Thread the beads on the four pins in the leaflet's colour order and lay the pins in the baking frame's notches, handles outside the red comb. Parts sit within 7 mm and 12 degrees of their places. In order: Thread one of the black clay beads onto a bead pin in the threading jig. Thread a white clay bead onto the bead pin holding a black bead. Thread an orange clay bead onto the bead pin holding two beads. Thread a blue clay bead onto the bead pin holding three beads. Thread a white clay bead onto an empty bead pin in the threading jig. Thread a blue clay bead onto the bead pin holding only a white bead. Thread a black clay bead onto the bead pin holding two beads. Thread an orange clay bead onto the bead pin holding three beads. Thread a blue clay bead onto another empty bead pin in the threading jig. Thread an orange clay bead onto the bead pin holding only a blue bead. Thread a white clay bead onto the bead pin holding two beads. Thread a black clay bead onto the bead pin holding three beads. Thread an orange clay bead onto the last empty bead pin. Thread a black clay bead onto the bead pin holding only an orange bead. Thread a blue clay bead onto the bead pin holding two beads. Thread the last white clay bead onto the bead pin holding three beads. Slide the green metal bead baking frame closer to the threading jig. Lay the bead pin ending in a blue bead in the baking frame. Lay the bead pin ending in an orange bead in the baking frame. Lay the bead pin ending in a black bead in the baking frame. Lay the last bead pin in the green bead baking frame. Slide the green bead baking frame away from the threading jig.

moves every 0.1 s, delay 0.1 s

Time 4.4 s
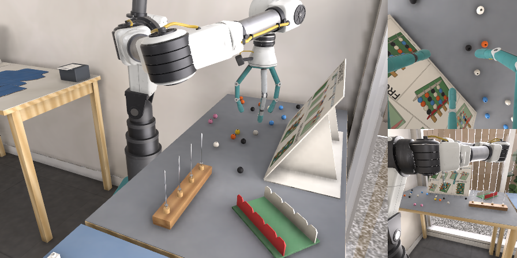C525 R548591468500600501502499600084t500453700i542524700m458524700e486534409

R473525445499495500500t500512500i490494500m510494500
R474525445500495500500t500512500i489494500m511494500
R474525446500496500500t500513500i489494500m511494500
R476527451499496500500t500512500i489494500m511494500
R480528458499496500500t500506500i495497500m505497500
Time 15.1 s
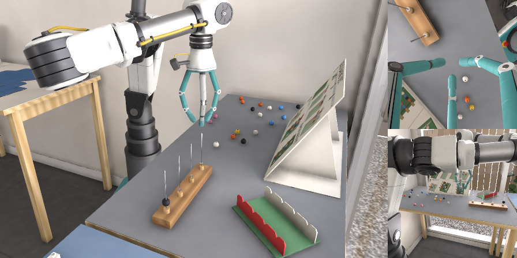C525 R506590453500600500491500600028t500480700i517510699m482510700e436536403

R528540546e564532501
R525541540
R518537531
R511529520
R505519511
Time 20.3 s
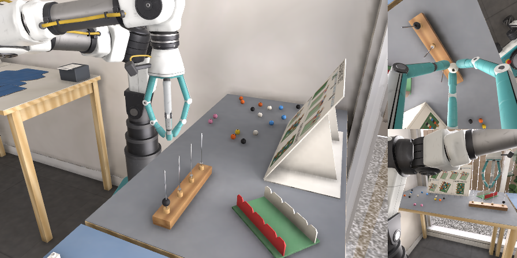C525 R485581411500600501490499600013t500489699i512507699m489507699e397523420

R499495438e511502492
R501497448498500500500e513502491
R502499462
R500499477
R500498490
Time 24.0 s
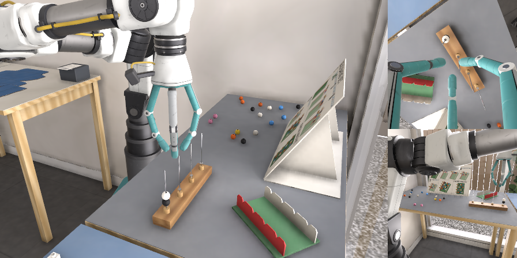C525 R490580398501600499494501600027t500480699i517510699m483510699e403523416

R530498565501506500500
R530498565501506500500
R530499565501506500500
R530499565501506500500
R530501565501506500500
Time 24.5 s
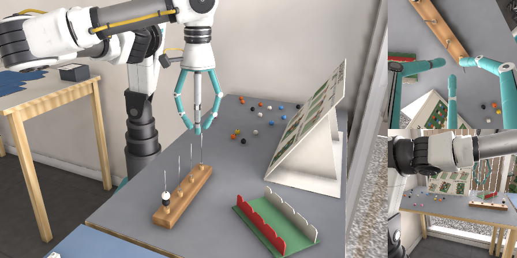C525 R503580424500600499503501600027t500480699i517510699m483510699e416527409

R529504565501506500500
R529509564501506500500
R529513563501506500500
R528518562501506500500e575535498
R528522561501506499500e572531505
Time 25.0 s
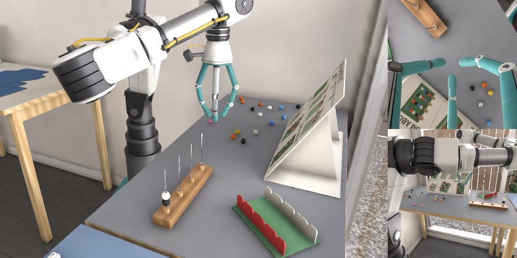C525 R516584450500600500511500599027t500480699i517510699m483510699e446540402

R527527560500506499500e567525509
R526531558500505500500e560516511
R525534557500505500500e555511513
R524536554501506500500e551513517
R521538549501506499500
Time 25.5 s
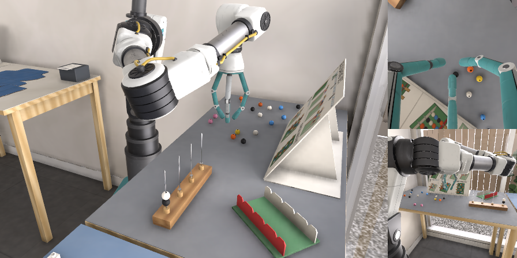C525 R527596474500600499519501598028t500480699i517510699m483510699e477551406

R518538542501505499500
R512532529501504499500
R506524518
R502514508
hold
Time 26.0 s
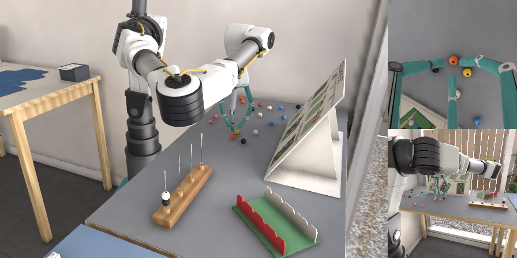C525 R534610488500600500526500597028t500480699i517510699m483510699e492558413

hold
hold
hold
R500503501
R499507501
R499513501
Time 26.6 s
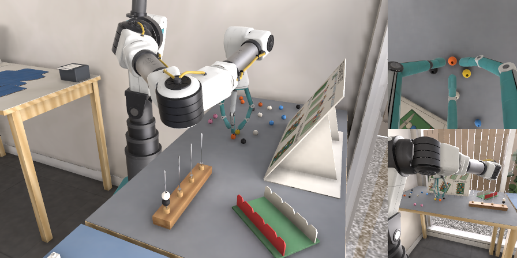C525 R534612488500600500526499597028t500480699i517510699m483510699e492559413

R499517502
R499517502
R499514501
R499508501499500500500
hold
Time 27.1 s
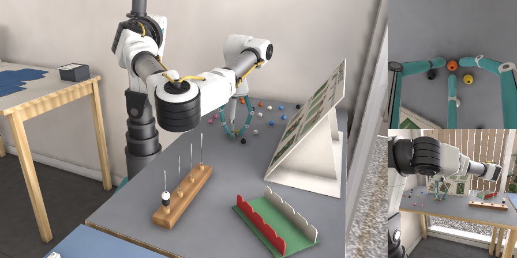C525 R534618488500600500526500597028t500480699i517510699m483510699e490562413

hold
R500499501500500500500
hold
hold
Rt500505500i496498500m503498500
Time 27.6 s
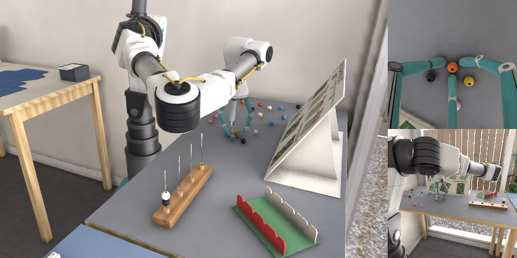C525 R534619488500600500526500597028t500480699i517510699m483510699e490562413

hold
Rt500505500i496498500m503498500
Rt500505500i496497500m503498500
Rt500505500m503498500
Rt500501500i496497500m503498500
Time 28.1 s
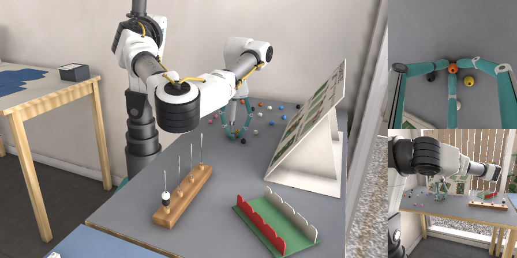C525 R534619488500600500526500597016t500487700i512507699m486508699e490562413

Rt500503499i496498499m504498499
Rt500507497i491495496m509495496
Rt500512496i486492494m514492495
Rt500510496
R499498501m513492495
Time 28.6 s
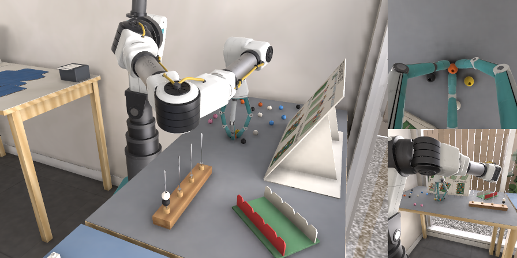C525 R534619488500600500526500597013t500489699i511506699m487507699e490562413

R499496501
R499491501i487493495
R498483499
R495473491500499500500
R490464478500498500500
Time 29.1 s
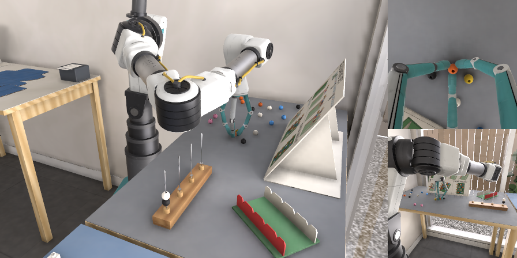C525 R534616487500600500526500597013t500489698i511507699m487507699e490561413

R486460463500496500500
R481461451500495500500
R478463444500495501500
R477465441499494501500
R477466440499494500500
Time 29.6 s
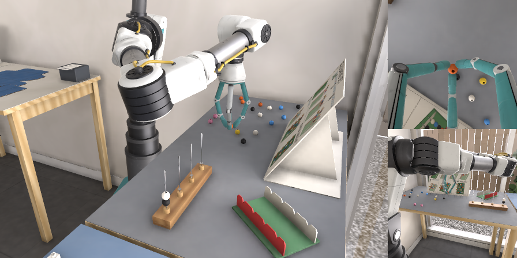C525 R527601470500600501520499598012t500489698i511507699m487507699e474552405

R477466440499494500500
R477466440500494500500
R477466440500494500500
R476467440499494500500
R475468440499494500500t500508498i487494495m514492494
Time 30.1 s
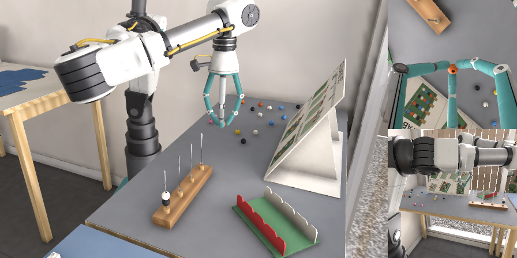C525 R518587444500600501511499599012t500489698i511507699m487507699e446540402

R472472440499494501500e449484509
R470476439499494501500e451487511
R467482438499494500500
R464488438499494500500e449479518
R461494440499494500500e450471522
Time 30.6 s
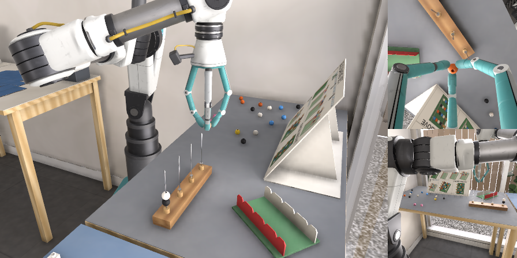C525 R506577418500600501502499600013t500489699i511507699m488507699e425533406

R459499441499494500500e453470524
R459503443499494500500e461478522
R460506447499494500500e467487519
R466506456499495500500e478494513
R474505467499496500500
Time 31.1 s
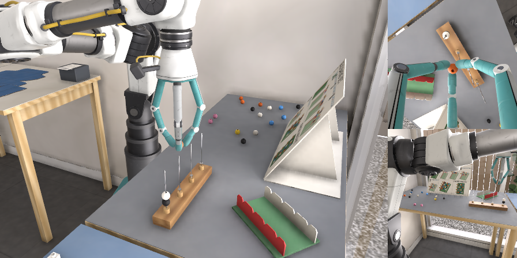C525 R490578394500600501494499600013t500489699i511507699m488507699e406524414

R483502480
hold
hold
hold
hold
R499505500
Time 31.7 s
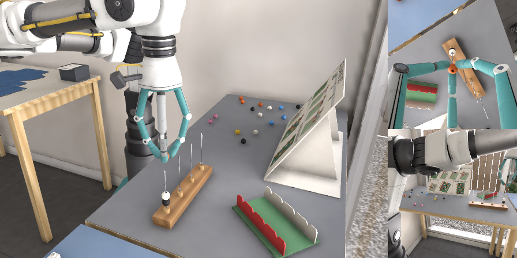C525 R485580387500600501491499600013t500489699i511507699m488507699e402523417

R498512500
R498517500
R498518500
R499519501
R499522501
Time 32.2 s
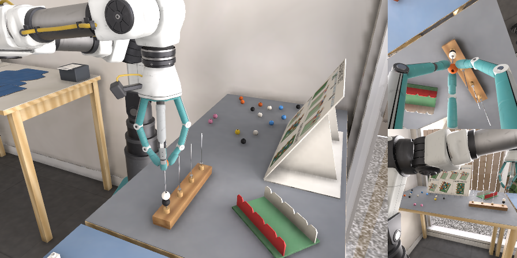C525 R484585386500600500491500600013t500489699i511507699m488507699e401523417

R500528501
R499533501e499507499
R499530501
R499522502
R500512502
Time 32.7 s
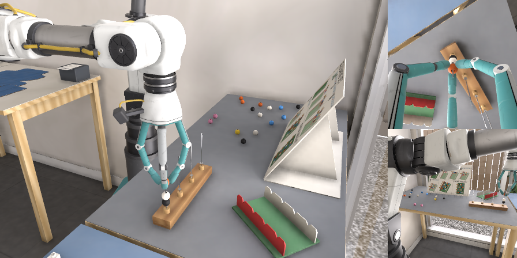C525 R484597386499600500491499600013t500489699i511507699m488507699e400524418

hold
R499501501
hold
hold
hold
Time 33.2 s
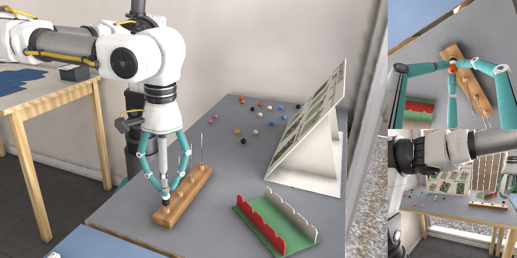C525 R484600386500600500491500600013t500489699i511507699m488507699e400525418

R500497501t500504499i493497498m507496498
R500496501t500499500i500500501m500500501
R500490501i501500500m499500500
R499482502t500499500i501501500m499501500
R499468502t500498500i502501499m499501499
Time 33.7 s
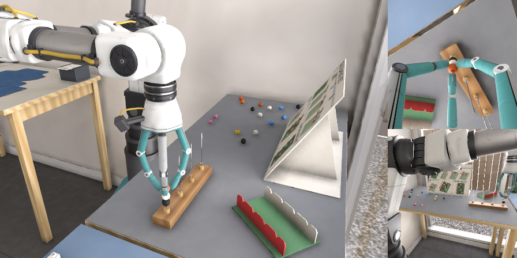C525 R484599386500600500491500600016t500487699i512507700m486508700e400524418

R502455504t500497500m498501500
R513452513t500494500i504502500m496502500e512500493
R525457525t500495500i504502500m497502500e522504487
R537472537m499501500e530508482
R544486545t500499500
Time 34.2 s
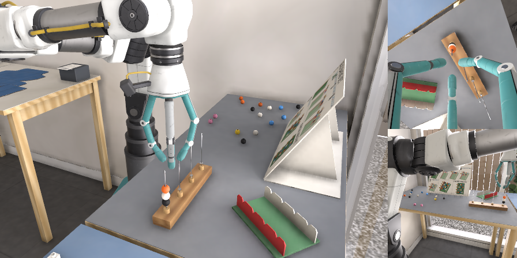C525 R489582391500600500491500600027t500481699i517510699m482510699e403523416

R547496551
R547502554
R545505556
R543507557
R541508558
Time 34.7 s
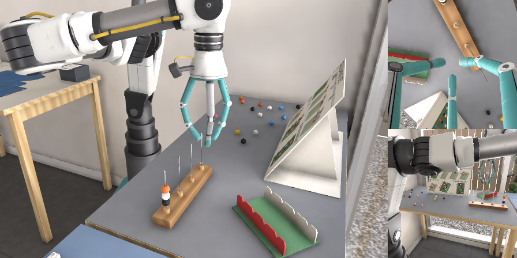C525 R509582411499600500491500600027t500480699i517510699m482510699e420528407

R539510559
R537511560
R536512561
R536513562e565530498
R535513562
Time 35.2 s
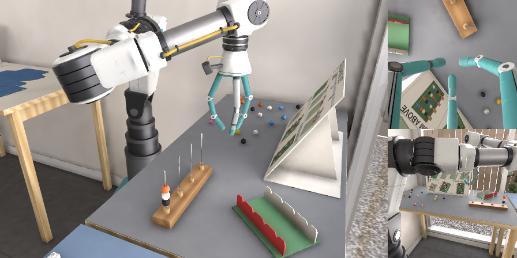C525 R525587436499600500491500600027t500480699i517510699m482510699e446541402

R535513562
R534513562e564517511
R535513562e561505514
R535512561e558495516
R535512562e557491519
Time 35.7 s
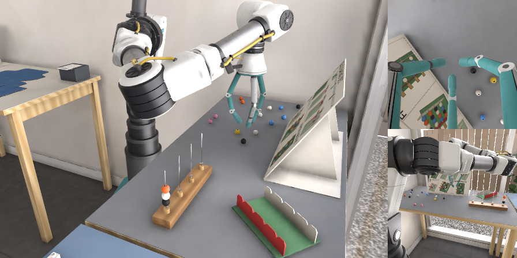C525 R540593461499600500491500600027t500480699i517510699m483510699e475550405

R534513561e556493523
R534513561e556498527
R534513561e554497530
R535513561e553495534
R535513561e551497538
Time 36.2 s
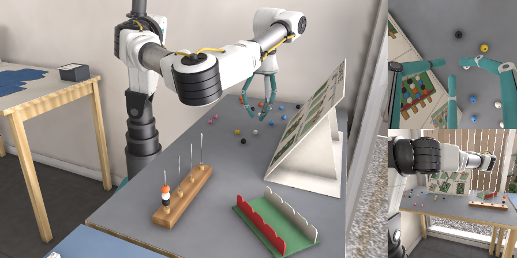C525 R555599486499600500491500600027t500480699i517510699m483510699e501547416

R534513561
R534514560
R532517556
R528519550
R519520536
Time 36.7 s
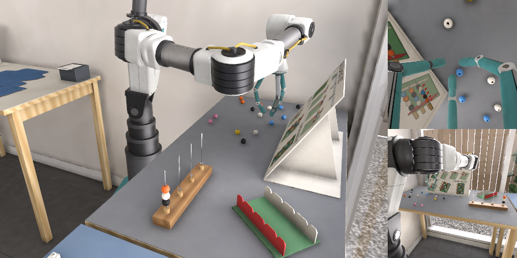C525 R570605510499600500491500600027t500480699i517510699m483510699e523548434

R511518521
R504512509
hold
hold
hold
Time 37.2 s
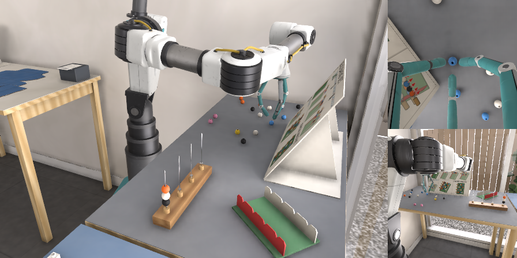C525 R574611517499600500491500600027t500480699i517510699m483510699e529551442

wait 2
R499503501500500499500
R499507501
R498513501
R499517501
R499517501
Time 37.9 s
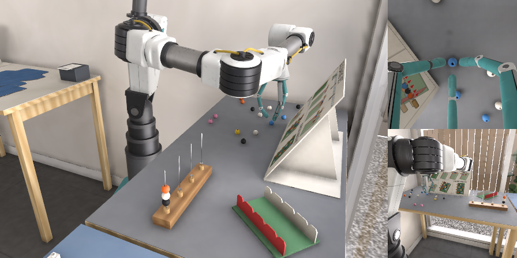C525 R574614517500600500491500600027t500480699i517510699m483510699e528552442

R499513501
R499507501
R499503501
hold
hold
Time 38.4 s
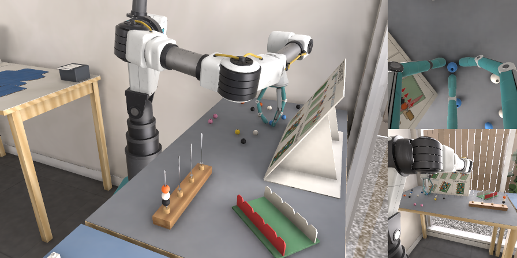C525 R574619517500600500491500600027t500480699i517510699m483510699e528555442

hold
Rt500502500i498499500m502499500
Rt500504500i496498500m504498500
Rt500504500m504498500
Rt500504500i496498500m504498500
Rt500504500i496498500m504498500
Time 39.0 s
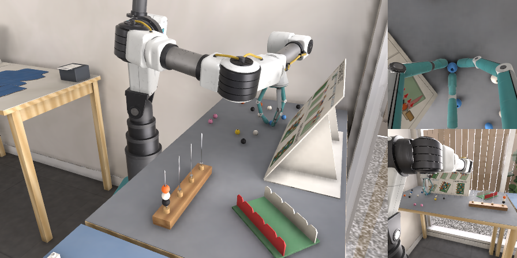C525 R574619517500600500491500600019t500484699i514508699m486508699e527555441

Rt500504500i496498500m504498500
Rt500501499i498499499m502499499
Rt500505498i493496497m507496497
Rt500509497i488493495m512493495
Rt500511497i487492495m513492495
hold
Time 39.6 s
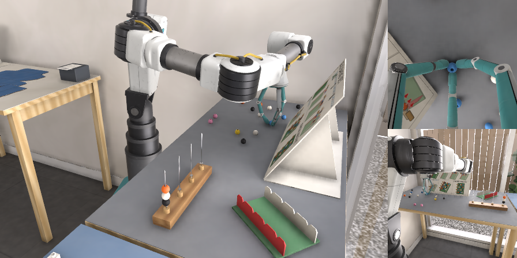C525 R574619517500600500491500600014t500487699i511507699m489507699e527555441

R499497501
R499495501
R498488500
R496481497
R490472487
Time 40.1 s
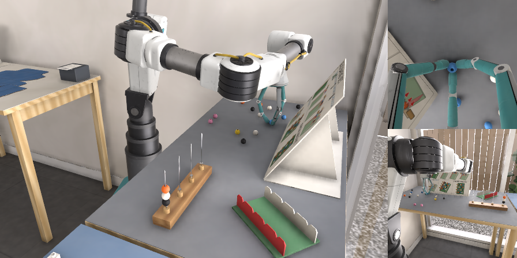C525 R573618517500600500491500600013t500487699i511507699m489507699e528554441

R482467475500499500500
R472468462
R466473452
R463477447
R461478446i488492495m512491495
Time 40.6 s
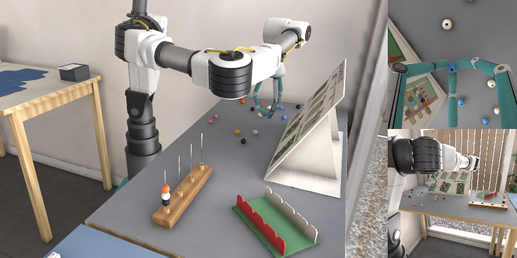C525 R566606506501600500490500600013t500487699i511507699m489507699e519549431

R461479446e446488458
R461479446
R461479446
R461479446
R461479446
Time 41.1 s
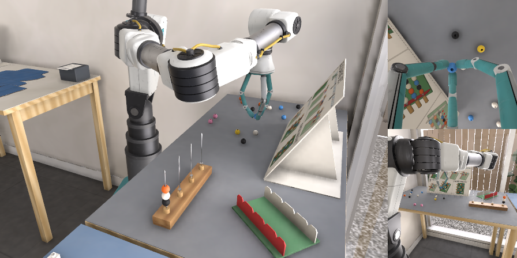C525 R550598482501600501490499600013t500487699i511507699m489507699e497545413

R461479446
R461478447
R461478446
R461479446
R461480446
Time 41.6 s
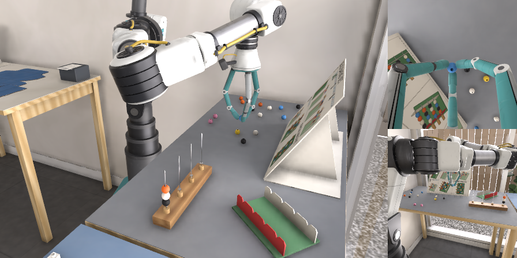C525 R534589459501600501490499600013t500487699i511507699m489507699e469541403

R461482446t500510496i489491495m511491495
R461483445
R461485445
R460487444e437497508
R460490444
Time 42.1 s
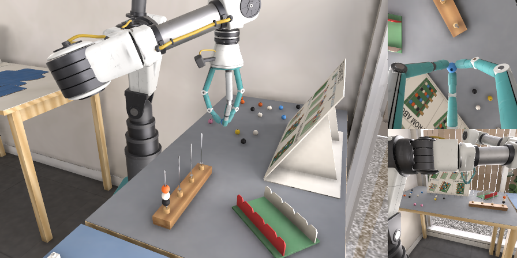C525 R518582436501600501490499600013t500487699i511506699m489506699e440538402

R460492444
R460495444
R459497444e450487518
R459498443e451477521
R460498444e455467523
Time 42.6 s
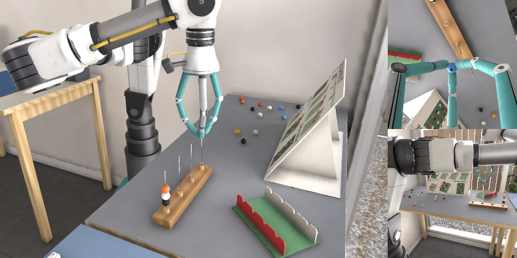C525 R502580412500600501490499600013t500487699i511506699m489506699e417537408

R462497447e464467522
R465497452
R473498463
R481498474
R489499486
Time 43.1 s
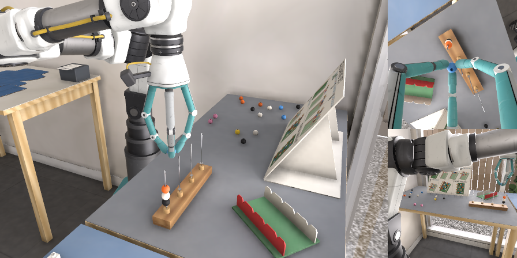C525 R487580390500600501490499600013t500487699i511506699m489506699e403526416

hold
hold
R499498501
hold
hold
R500504502
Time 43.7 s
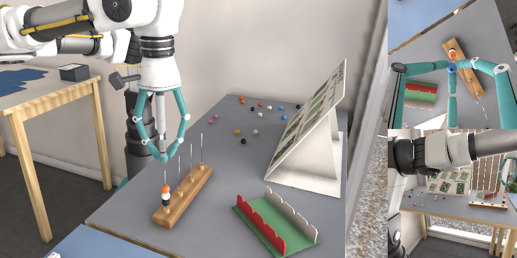C525 R484580386500600501490499600013t500487699i511506699m489506699e402525417

R500509502t500510497m510490495
R500514502
R499516502
R499516502
R499516502
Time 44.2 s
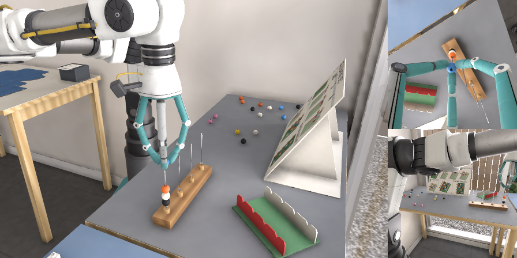C525 R484584387500600501490499600013t500486699i511506699m489506699e401525417

R499520501
R499523501e499506499
R500521501
R500516502
R500509502
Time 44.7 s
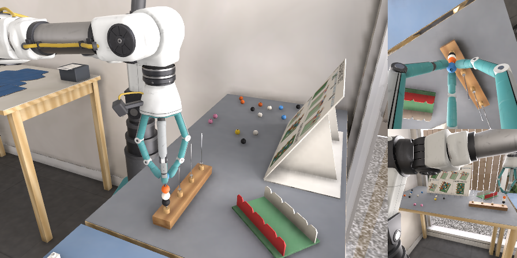C525 R484593387500600501490499600013t500486699i511506699m489505699e400526417

Ri490492496m511492496
R499500501
hold
hold
R500498501t500505498i495496498m506496498
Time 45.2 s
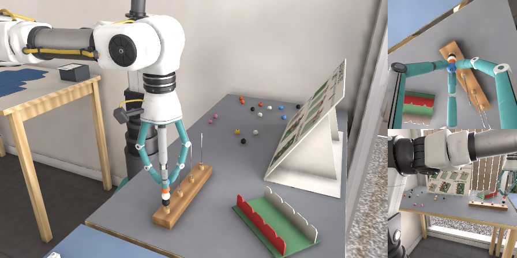C525 R484596387500600501490500600013t500486699i511506699m489506699e400527417

R500496501t500501500i499500500m500499500
R500490501t500499500i501500500m499500500
R500481502t500499500i501501500m499501500
R503467505t500498500i502501500m498501500
R508457511t500497500i502501500m498501500
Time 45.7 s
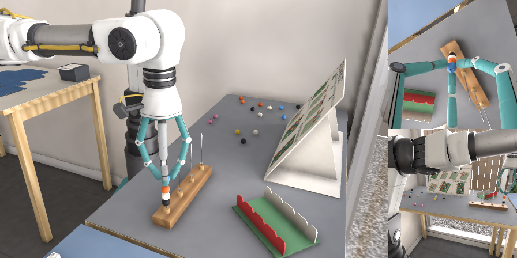C525 R485592387500600501490499600017t500484699i513507699m487507699e400526417

R520461525t500497500i503502500m496502500e519502489
R533473539t500498500i503502500e527506484
R542487550t500498500i503502500m497502500e535509481
R546494554e541512479
R546499556
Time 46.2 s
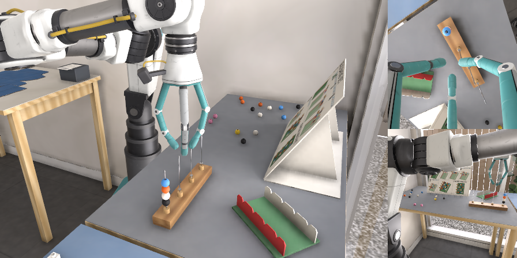C525 R496580399500600500490500600027t500480699i517510699m483510700e408527413

R545502557
R544505558
R542508559
R540511560
R538513561
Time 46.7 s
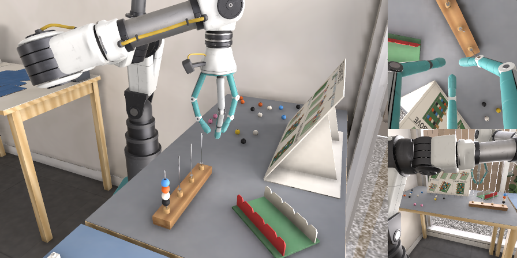C525 R515582423500600500490500600028t500480699i517510699m482510700e429534404

R535515562
R534517563
R532519563
R532519563e565524507
R531520563e565522512
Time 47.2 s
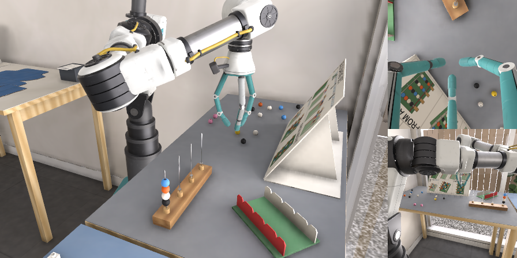C525 R530590448500600500490500600028t500480699i517510699m482510700e457545402

R531520563e563517515
R531520563e561511518
R531520563e559503521
R531520563e558501524
R530520562e556497527
